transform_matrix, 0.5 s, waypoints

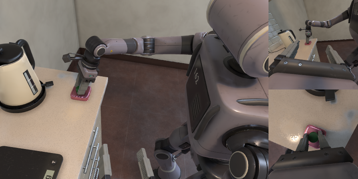R 573 -100 36, 32 20 -93, 53 -85 0, 35. L 348 238 201, 30 -95 -8, -88 -25 -41, 94. Camera 347 452 647, 0 -70 -72, -99 -10 11
right matrix: 0.789 0.526 0.317 0.573 0.486 -0.850 0.201 -0.100 0.375 -0.005 -0.927 0.036; gripper: 0.035
left matrix: -0.370 -0.878 0.305 0.348 -0.193 -0.248 -0.949 0.238 0.909 -0.410 -0.077 0.201; gripper: 0.094

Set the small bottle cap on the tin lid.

right matrix: 0.793 0.519 0.319 0.573 0.479 -0.855 0.198 -0.100 0.375 -0.005 -0.927 0.037; gripper: 0.072
